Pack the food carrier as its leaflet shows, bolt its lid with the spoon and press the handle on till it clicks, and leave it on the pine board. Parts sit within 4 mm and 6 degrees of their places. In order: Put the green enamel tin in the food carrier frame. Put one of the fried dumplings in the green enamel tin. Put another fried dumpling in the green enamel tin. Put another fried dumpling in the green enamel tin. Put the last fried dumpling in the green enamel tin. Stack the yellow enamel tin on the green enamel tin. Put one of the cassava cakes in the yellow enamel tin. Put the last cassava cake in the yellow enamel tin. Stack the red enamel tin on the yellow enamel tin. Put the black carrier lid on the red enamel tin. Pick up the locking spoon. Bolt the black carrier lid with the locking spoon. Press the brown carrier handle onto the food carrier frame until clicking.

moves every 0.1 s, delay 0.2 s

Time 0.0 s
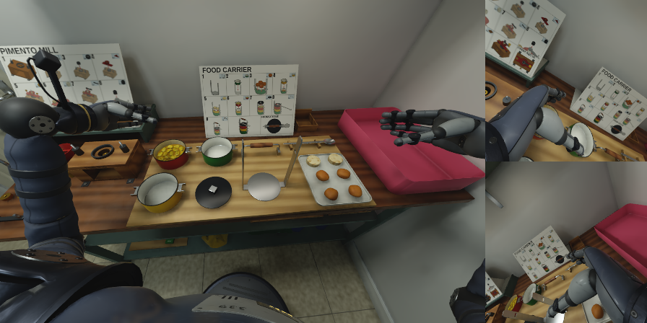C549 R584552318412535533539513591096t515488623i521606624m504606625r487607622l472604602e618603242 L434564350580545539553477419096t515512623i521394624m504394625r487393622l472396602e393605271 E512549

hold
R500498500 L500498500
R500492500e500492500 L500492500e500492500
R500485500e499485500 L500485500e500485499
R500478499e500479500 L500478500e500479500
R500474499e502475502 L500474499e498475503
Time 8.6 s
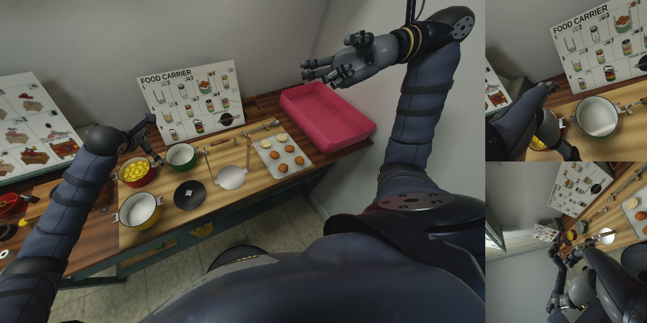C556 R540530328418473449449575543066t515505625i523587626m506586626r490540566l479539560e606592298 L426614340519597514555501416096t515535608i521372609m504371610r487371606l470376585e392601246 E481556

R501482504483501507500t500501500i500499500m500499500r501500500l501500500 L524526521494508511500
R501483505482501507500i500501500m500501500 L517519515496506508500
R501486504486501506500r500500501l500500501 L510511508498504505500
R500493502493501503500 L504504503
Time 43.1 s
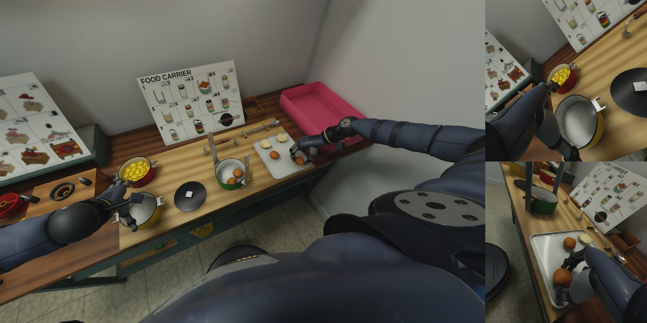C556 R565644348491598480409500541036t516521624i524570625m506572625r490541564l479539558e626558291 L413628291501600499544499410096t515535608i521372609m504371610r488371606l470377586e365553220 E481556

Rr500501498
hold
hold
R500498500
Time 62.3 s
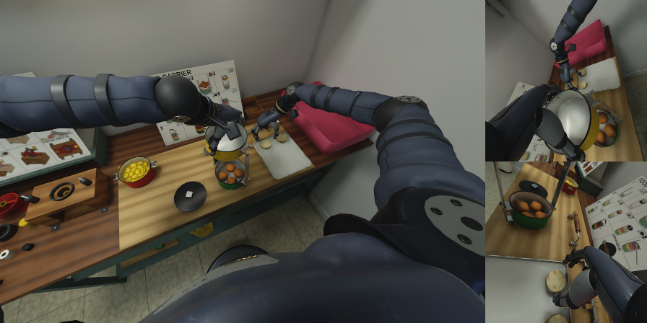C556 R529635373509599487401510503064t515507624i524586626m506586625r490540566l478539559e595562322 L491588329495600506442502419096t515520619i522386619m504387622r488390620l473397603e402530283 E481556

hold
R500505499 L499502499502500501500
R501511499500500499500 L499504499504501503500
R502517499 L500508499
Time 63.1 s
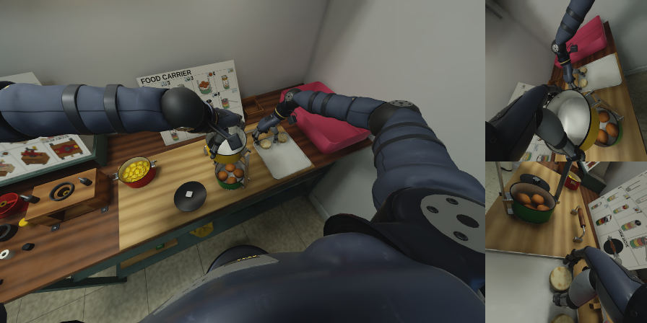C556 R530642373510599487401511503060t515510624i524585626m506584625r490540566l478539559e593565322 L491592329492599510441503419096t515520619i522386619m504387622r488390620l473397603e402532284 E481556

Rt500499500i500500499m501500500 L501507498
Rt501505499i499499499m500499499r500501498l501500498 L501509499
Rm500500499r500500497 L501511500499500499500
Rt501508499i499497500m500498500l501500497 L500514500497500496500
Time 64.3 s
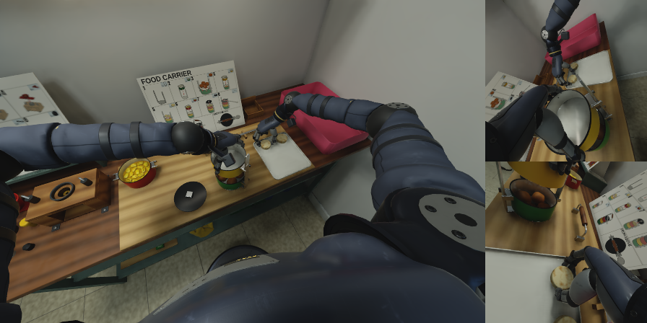C556 R530644373510599487401511503043t515518624i524576625m506576625r491541560l479539554e593567323 L491615329503600502442504419096t515520619i522386619m504387622r488390620l473397603e400548284 E481556

L500519500t501477506i498523507m501513503r502508502e501511500
L500511500t498493502i499508503m500505501r501503501l500499500e500505500
L500506500t499501500i500499500m500499500r500499500e500503500
Lt498502498i500499498m500498498r500498499l500499499
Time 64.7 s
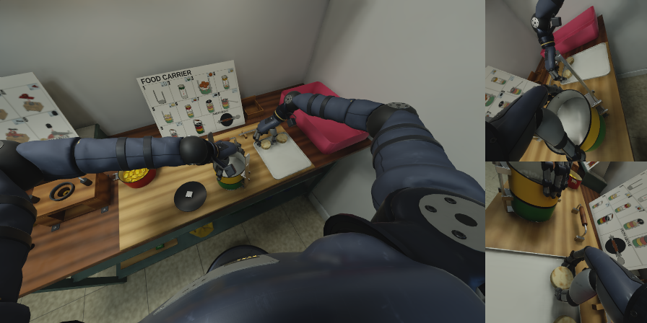C556 R530643373510599487401510503042t515518624i524575626m506575625r490541559l478541553e593567323 L491625329503600502442504419096t517520619i522386619m504387622r488390620l473397603e401556284 E481556

R500501500 Lt497503498i500498498m500497498r500497498l500497498
L500502500t500503498i500498498m500496497r500496497l500496497
R500501500t500507499i500496499m500496499 Lt501510493i499488491m500489491r500485488l498483486
Lt500511489m500490491r500487490l498485488
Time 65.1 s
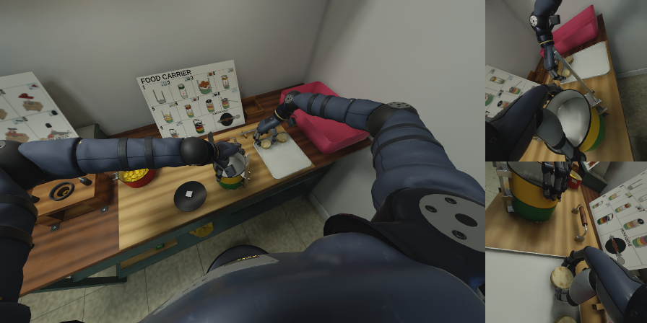C556 R530643373510599487401511503041t515518624i524575626m506575625r490541559l478541553e593567323 L491625329503600502442503419096t515524617i522383617m504384620r488387619l473395601e401556284 E481556

Li499494495
Lt498501497r500496497l499496495
Lr500499499
hold
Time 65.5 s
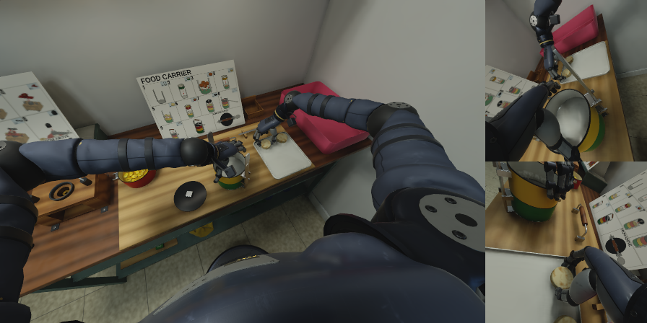C556 R530643373510599487401511503040t515519624i524574625m506574625r490541559l478541553e593567323 L491626329503600502442504419096t515536606i521373609m504373611r488374609l471380589e401557284 E481556

Lt500498502l500499500
L500499500t500498502
R500499500 L500495500t500498502
R500495500 L500489500
R499488498 L499481497
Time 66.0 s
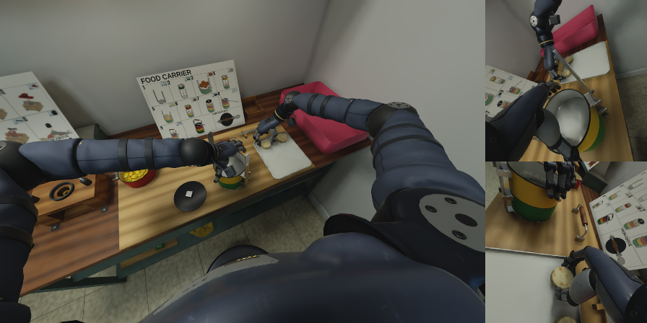C556 R530643373510599487401511503040t515519624i524574625m506574625r490541559l478541553e593567323 L491625329503600502442504419096t515534609i521373610m504373611r488373608l470378586e401557284 E481556

R497480495500498500500e505488500 L496476492500499500500t500501500
R493472486499495500500e507484499 L490477482500497500500
R489467478499493500500 L485483471500494500500
R485466470498490499500t502507499 L479489464500492500500
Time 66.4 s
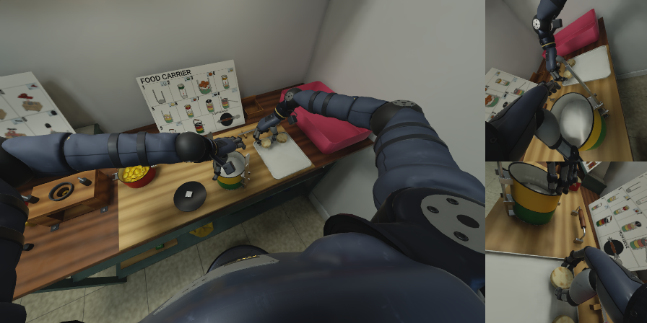C556 R529639372510599487401511502040t515519624i524574625m506574625r490541559l478541553e594564322 L490618327503600502442504418096t515533610i521373610m504373611r488373608l470378587e399552283 E481556

R483466466498488499500 L474493462499491500500t500501498i500499499m500499499r500498498l500498498e475498478
R482467464498488500500 L468498471499490500500e475499475
R482469464497488500500 L463502484499489501500e475501473
R478475465497487499500 L457506498498487501500e474501470
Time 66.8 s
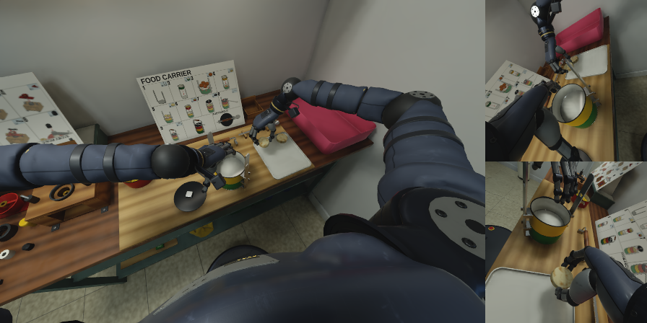C556 R523625360513598487401511488040t516519624i524574625m506574625r490541559l478541553e598558322 L482613314503600503451504413096t515534609i521373610m504373611r488373607l470377586e390551275 E481556

R472483466497486499500 L452509509499486500500e478500469
R466492466497486499500 L450510514499486500500
R463499466497486500500e471501515 L449510515499486501500
R463503467497486500500t499506499e468503515 L450510515499486501500
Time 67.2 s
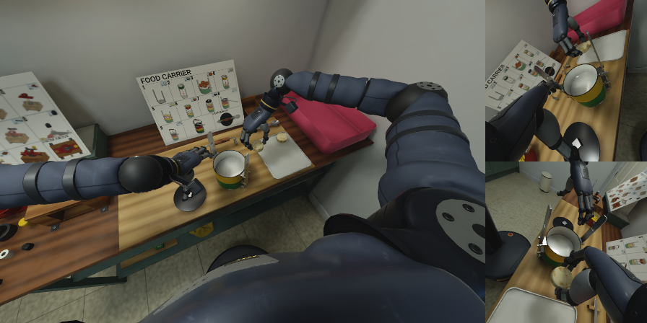C556 R514614345516598487406512469039t516520624i524574625m506574625r490541559l478541553e595554323 L464615311502600502469503405096t515534608i521372609m504372610r488371606l470376585e379551263 E481556

R466502470497487500500e469503513 L451510515499485501500
R474501476498490500500 L451509514499485500500
R483501484498494500500 L451509514500486500500
R492501492499497500500 L451509514500486501500
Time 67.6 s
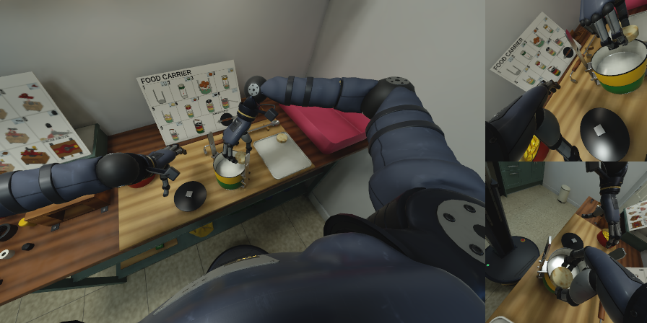C556 R499614331520597487414511450039t515520624i524574625m506574625r490541559l478541553e583555329 L443619318501600501489501401096t515534608i521372609m504372610r488371606l470376585e372551251 E481556

L451509515500486501500e496500488
L451509515500486501500e496499489
Rt501504499i499498500 L451509515499486501500e497500492
Rr500500501l501500501 L453509514499486500500e499502496
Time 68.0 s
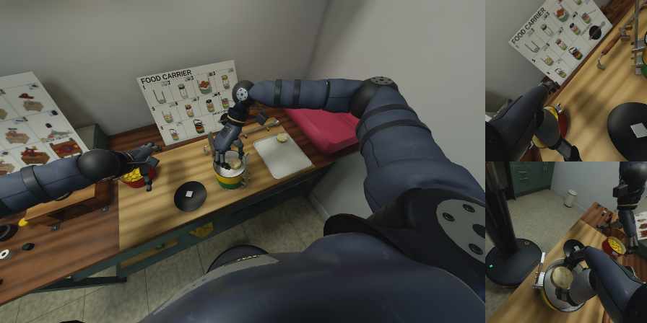C556 R494615327521597487418510444039t515520624i524574625m506574625r490541559l478541553e578556331 L422623324501600500511500401096t515534608i521372609m504372610r488371606l470376585e369552243 E481556

R499500500 L456508512500487500500e499503496
Rt500505500i500498500 L466506509500490501500e500500500
Rt500506500 L478504506500493501500e500501500
Ri500497500r500501499l500500499 L490501504e500501500
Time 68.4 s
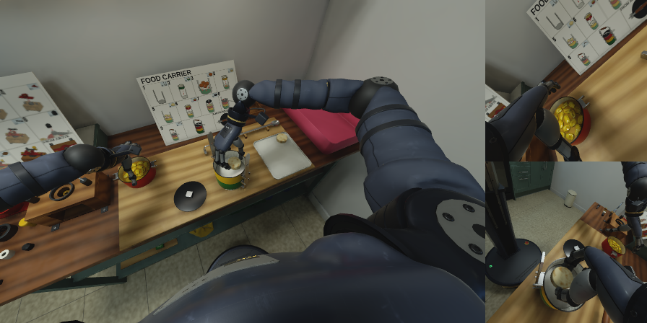C556 R494615327521597487417510445040t516519624i524574625m506574625r490541559l479541554e578556331 L401627330501600499530499405096t515534608i521372609m504372610r488371606l470376585e369553240 E481556

hold
Rt500504500
Rt500505499r500500501l501500501
R500500500i500498500
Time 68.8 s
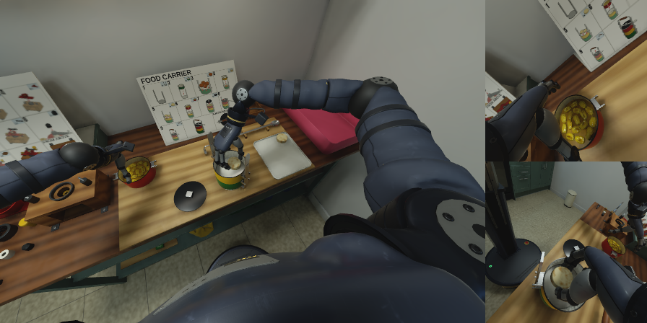C556 R494615327521597487417510445039t516520624i524574626m506574625r490542559l478541553e578556331 L395628332500600499536499407096t515534608i521372609m504372610r488371606l470376585e369553241 E481556

R501505500
R502512499
R503519499500501500500
R504524499
